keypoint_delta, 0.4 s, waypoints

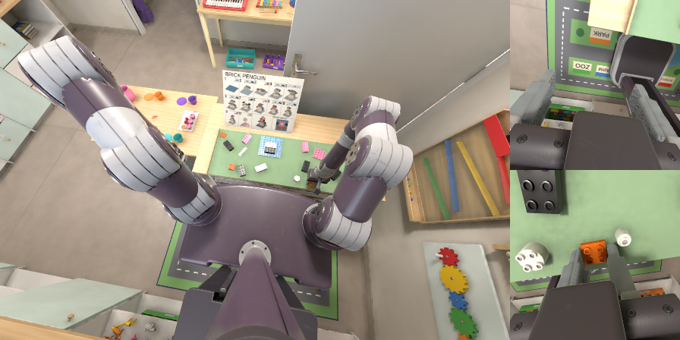R 301 861 263, 0 100 0, 99 0 -16, 31. L -336 688 294, 0 100 0, 99 0 -17, 94. Base. Camera 895, 0 93 36, 100 0 0

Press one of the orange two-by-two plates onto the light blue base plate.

R500507500500499500500499500 L500500500 B500500500
